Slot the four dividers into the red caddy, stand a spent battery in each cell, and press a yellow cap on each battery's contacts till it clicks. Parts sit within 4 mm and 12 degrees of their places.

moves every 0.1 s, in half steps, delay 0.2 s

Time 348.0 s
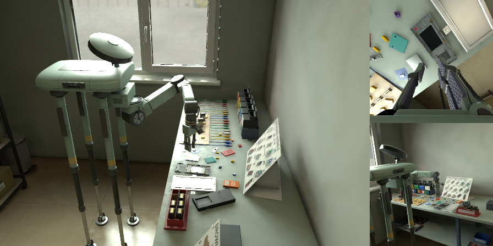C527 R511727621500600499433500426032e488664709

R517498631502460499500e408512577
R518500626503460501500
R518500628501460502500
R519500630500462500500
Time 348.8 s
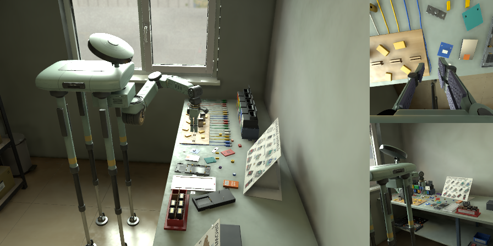C527 R518726677500600499485499401032e449669736

R519500630502470499500
R518498628502472499500
R518500628502476499500
R519500624502482499500
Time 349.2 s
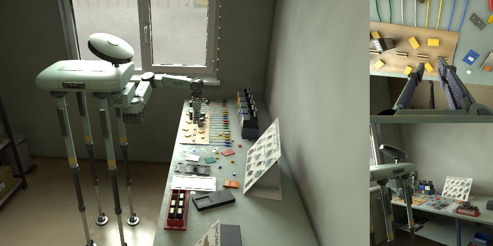C527 R522726705500600499508499400032e438671739

R516504618502486499500
R513514594
R511524571
R508528538
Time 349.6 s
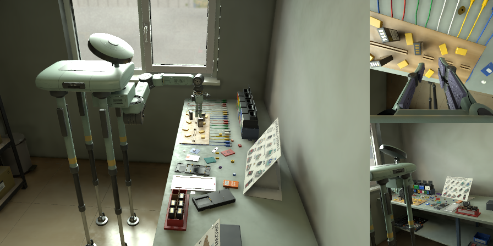C527 R525728732500600499519499402032e435674740

R505524513
R503514501
hold
hold
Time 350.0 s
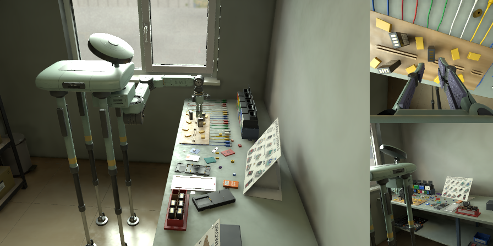C527 R526732735500600500518500402032e436677741

hold
hold
R513504501
R525512503
R523528504
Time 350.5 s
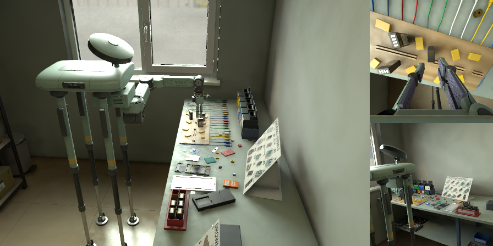C527 R527732735500600500518500402032e437677740

R516538502
R507534502
R503522501
R500510500
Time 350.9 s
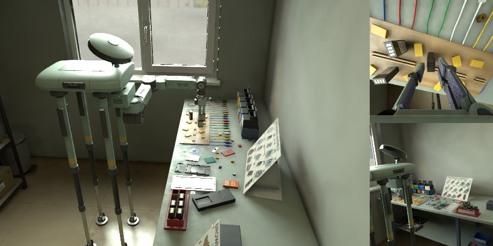C527 R531739736500600500518500402032e440680741

hold
hold
R500500500500500500484
hold
hold
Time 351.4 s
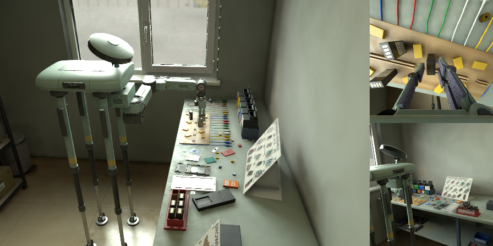C527 R531740736500600500518500402031e440681741

hold
hold
hold
R500482500500500500495
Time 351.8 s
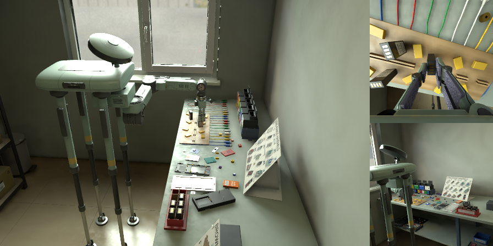C527 R531740736500600500518500402020e440681741

R500458500
R500426500e504472494
R499408492501502502500
R491414456501510502500
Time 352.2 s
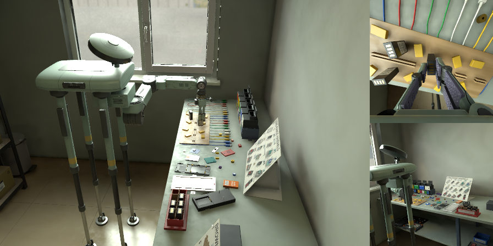C527 R531734736500600500518500402019e440677740

R484436416500518500500
R478464390500522500500
R475486377498526501500
R475500372498528501500
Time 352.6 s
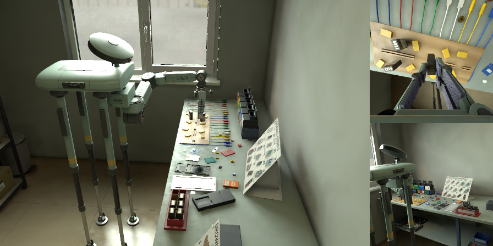C527 R529718724500600501509501400019e440669738

R475500372498530501500
R475500372498532501500
R475500372498534501500
R474500373498534501500
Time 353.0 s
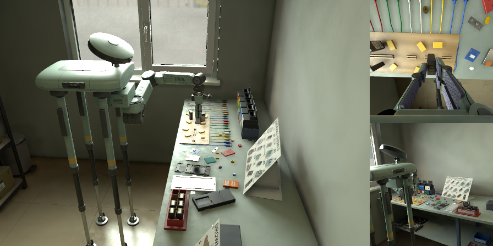C527 R523717693500600501485501401019e444667736

R475500370498536501500
R476500374498536501500
R475500372498538501500
R476498374498538501500
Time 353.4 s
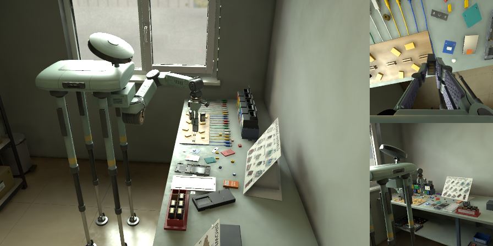C527 R517717666500600501459501409019e456664732

R476498374498540501500
R475500370498542501500e596504438
R475500372500540500500e607524428
R476498374498538501500e601520417
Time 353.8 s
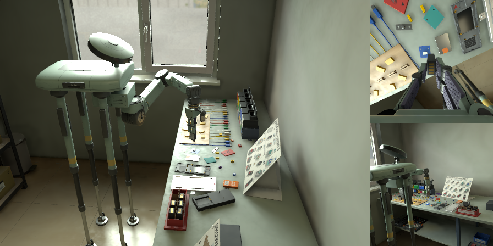C527 R513717642500600501437500422019e475662720

R475498372498538501500
R474498373498540501500
R473500371497540499500
R476500374497536499500
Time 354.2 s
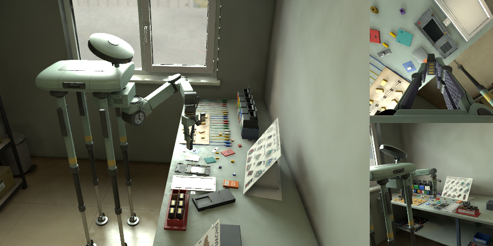C527 R507717615499600501418500443019e495663700

R476498374498534501500
R475498372500536500500
R476498374499534498500
R476498374497532499500
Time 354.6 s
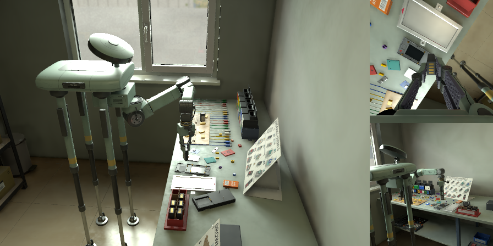C527 R502717587499600501405499468019e506661673

R478498373497530499500
R478500373497528499500
R477500376497526499500
R478498380498522501500
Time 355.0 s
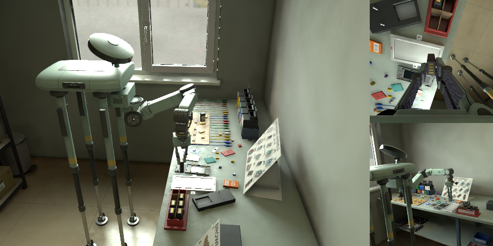C527 R496717556500600501400500494019e508662645

R481500385498518501500
R483504403497512499500
R488508425
R495512455
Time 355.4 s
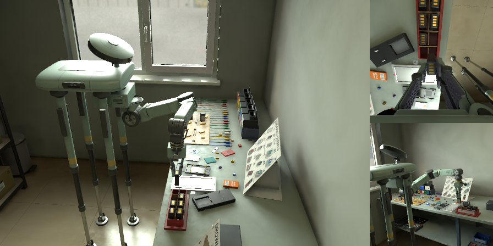C527 R491717534499600501400499507019e503665621

R500516478
R504512494
hold
hold
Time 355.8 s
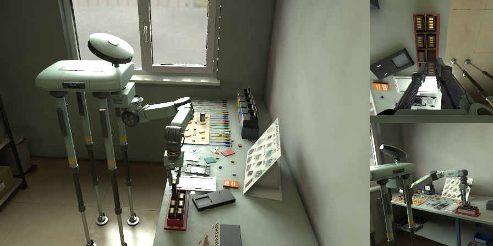C527 R490720526500600500400500508019e501667615

hold
hold
R498506501
R496514500
R497526499
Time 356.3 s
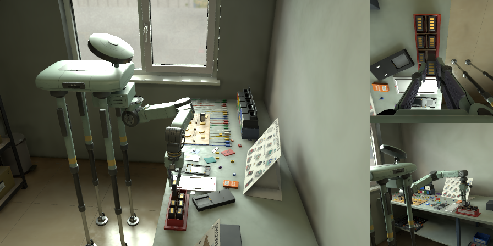C527 R490720526500600500400500508019e501667615

R498536501
R500546500
R500552500
R500550500
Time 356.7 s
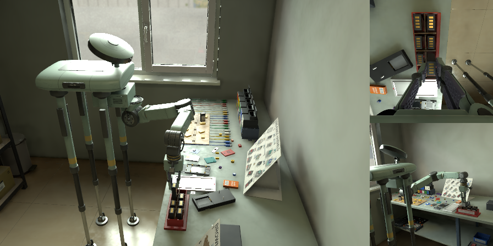C527 R489726526500600500400500508019e503670615

R500542500
R501532502
R500522500
R500512500
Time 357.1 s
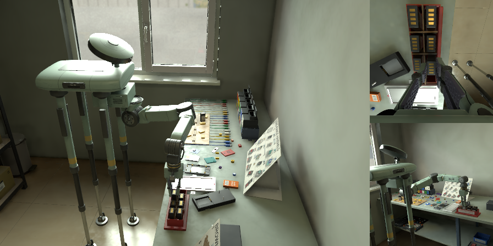C527 R490736526500600500400500508019e504675615

R500508500
hold
R500502500500500500510
R500500500500500500504
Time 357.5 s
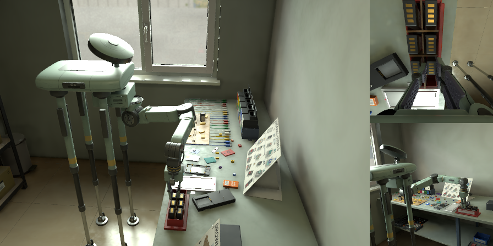C527 R490739526500600500400500508019e504676615

hold
hold
hold
hold
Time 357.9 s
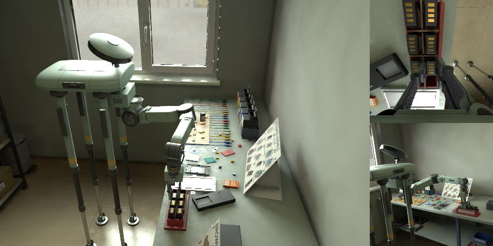C527 R490739526500600500400500508024e504676615

R500480500
R500458506500498500500
R506446538500492500500
R514446574500484500507
R522464605500478500500
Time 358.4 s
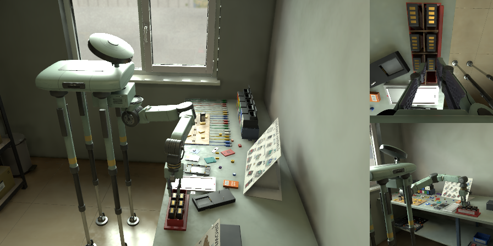C527 R490732529500600500400500506024e504672619

R522486622501474502500e527486618
R525498634503470501500
R524500637503468501500
R524500637503468501500
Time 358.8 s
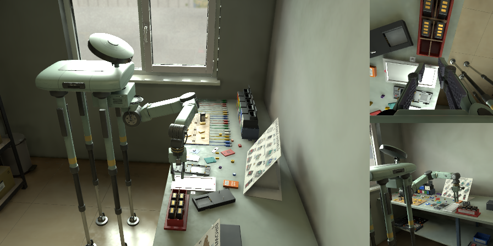C527 R495727554500600499401500487031e510667643

R522500633503466501500e494510633
R525502634503462501500e491532635
R525502634501462502500
R525500634501462502500
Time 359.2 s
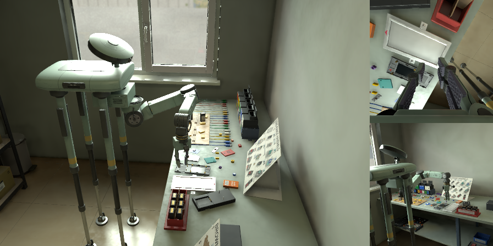C527 R500727583500600500407500462031e508668673

R525498634503460501500
R525500634503458501500
R523500635503458501500
R524500637503458501500e413514612
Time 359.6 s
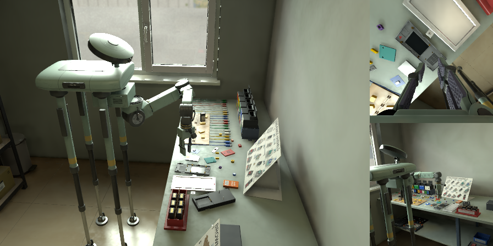C527 R505727611500600499422499437031e496670701

R526500636502456499500e407516601
R526500636502456499500e395500589
R524500632503458501500e395494576
R524498632501460502500e399502561
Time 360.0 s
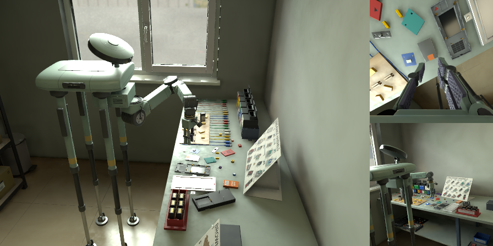C527 R510727640500600499446500416031e475672724

R525500634500458500500e404510551
R525500634502458499500e411512542
R525498634502460499500
R525498634502462499500
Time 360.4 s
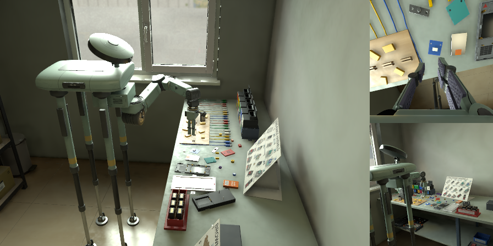C527 R515727668500600499474499403031e454674735

R525500634503462501500
R526500632503464501500
R526500632502466499500
R525500634502468499500
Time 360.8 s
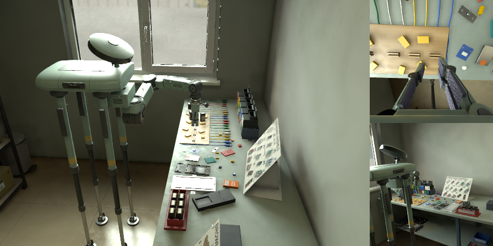C527 R520726697499600499501499400031e441675739

R524500632502470499500
R527500633502472499500
R527500633502476499500
R525500630502480499500
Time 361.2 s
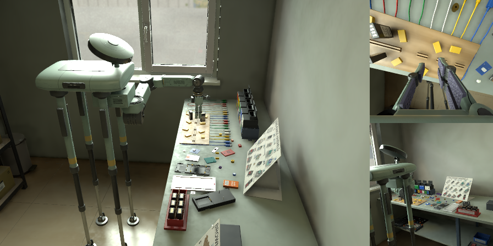C527 R525726726499600499524499403031e437677740

R524502620502486499500
R521512597504492499500
R517524575
R512528542
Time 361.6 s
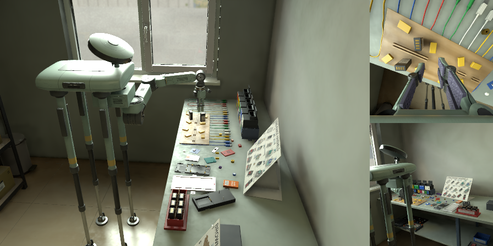C527 R529727751499600499535499406031e441678740

R507526517
R503516503
hold
hold
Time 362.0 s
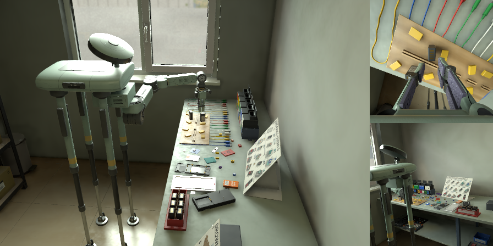C527 R531732757500600500535500406031e443681740

hold
hold
R514502503
R526510507
R526526507
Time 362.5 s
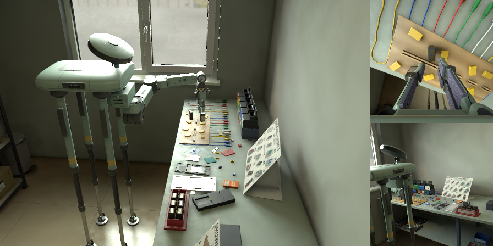C527 R531732757500600500535500406031e443681740

R519538505
R510534503
R503522501
R500510500
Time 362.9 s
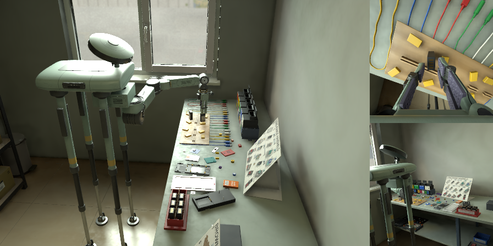C527 R536738758500600500535500406031e448684739

R500504500
hold
R500500500500500500485
hold
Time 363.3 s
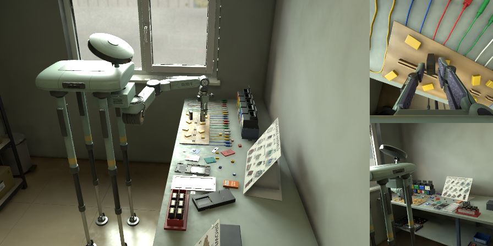C527 R536740759500600500535500406031e448685740

hold
hold
hold
hold
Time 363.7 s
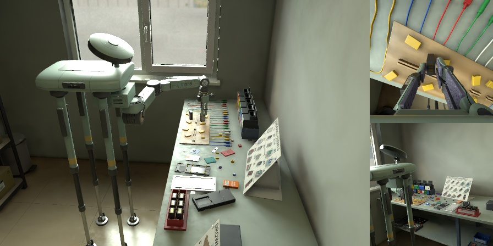C527 R536740759500600500535500406020e448685740

R500500500500500500495
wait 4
R500480500
R500456500
R499422498500502500500
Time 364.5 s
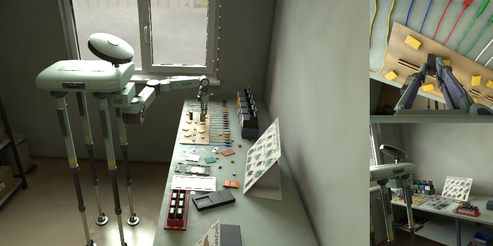C527 R536739759500600500535500406019e448684740

R498402490500504500500
R491412450500512500500
R485440407500520500500e478474500
R479470381501526502500
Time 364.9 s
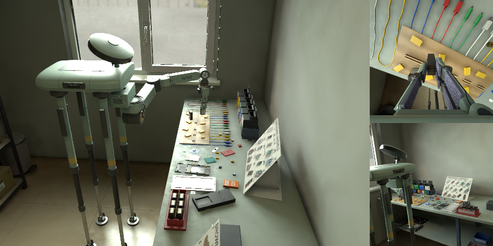C527 R535721754500600500531500405019e447675738

R479490371498528501500
R478500369498530501500
R478500367496532501500
R477500365498534501500
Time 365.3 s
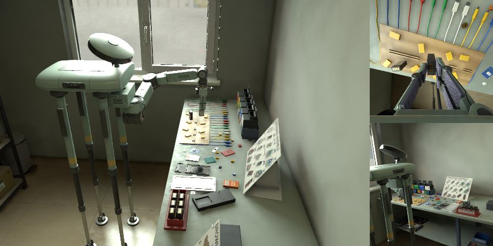C527 R531717728500600501511501401019e443673738

R477500365498536501500
R478500362498540501500
R479500364498540501500
R478500367498540501500
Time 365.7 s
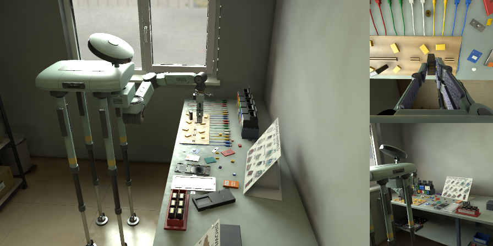C527 R526717699500600501484501401019e446671737

R478500367498542501500
R479500364498542501500
R478500367498542501500
R477498365498544501500
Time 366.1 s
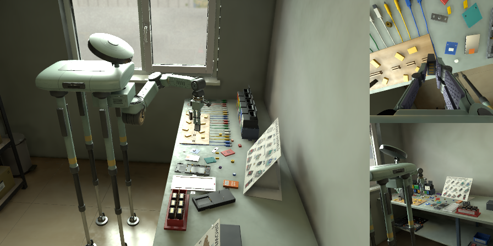C527 R522717671500600501456501410019e457669733

R477498365498544501500e589496448
R478500367498542501500
R478500362498544501500
R479498364498542501500
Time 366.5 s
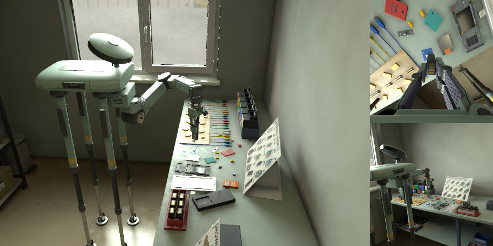C527 R517717642500600501430500429019e476667722

R478498369498540501500
R478500367498540501500
R478498367497540499500
R478498367497540499500
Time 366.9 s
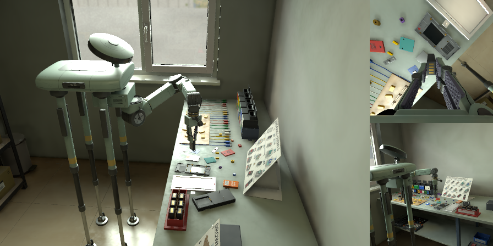C527 R512717613499600501411500454019e494664701

R479498371499536498500
R480498368500534500500
R479498364498534501500
R478500369497530499500
